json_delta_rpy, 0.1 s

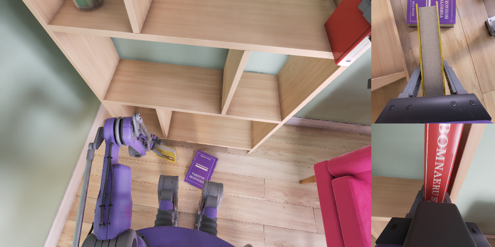R 518 -341 1031, 99 0 -14, 0 -100 0, 32. L 393 207 164, -8 -42 -91, -98 18 0, 48. Head 8 64. Camera 69 9 1269, 43 6 -90, 14 -99 0

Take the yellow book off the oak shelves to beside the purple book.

{"right": {"grip": 0.00}, "left": {"position": {"x": -0.5, "y": -2.2, "z": -0.2}, "rotation": {"roll": 2.3, "pitch": -0.6, "yaw": 0.0}}}
